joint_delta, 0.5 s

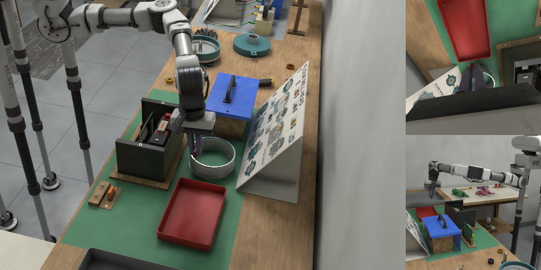R joints -23 101 93 79 85 86 22, 837 -171 187, 12 2 -99, -97 -20 -13, 8. Torso joints 640. Base. Camera 1191 -964 967, -30 71 -64, 90 44 7

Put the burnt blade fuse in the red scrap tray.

R559431552376559430559492 B500500500
